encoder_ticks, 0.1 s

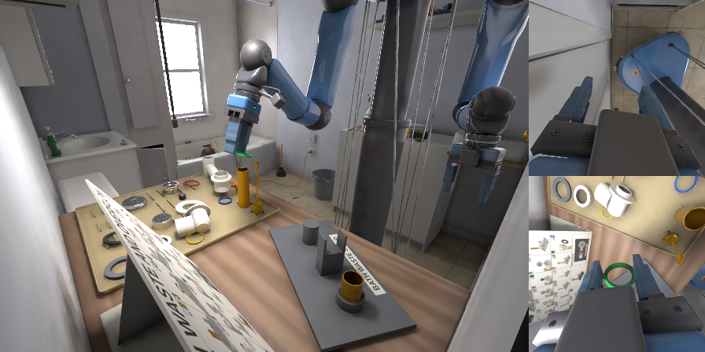R joints 27 8 121 0 -109 67, 467 -415 1087, 30 -16 -94, -95 5 -31, 46. L joints -15 -22 130 0 -101 -25, 308 154 971, 12 -3 -99, -64 -77 -5, 70. Torso joints 816. Base. Camera 1018 -164 1268, -88 -28 -39, -30 95 -1
2356,2144,3419,2044,804,2811,46,1874,1793,3531,2045,897,1766,70,816,0,0,2048

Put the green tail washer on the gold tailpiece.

2272,2158,3398,2048,813,2988,37,1875,1793,3531,2046,897,1765,70,816,0,0,2048
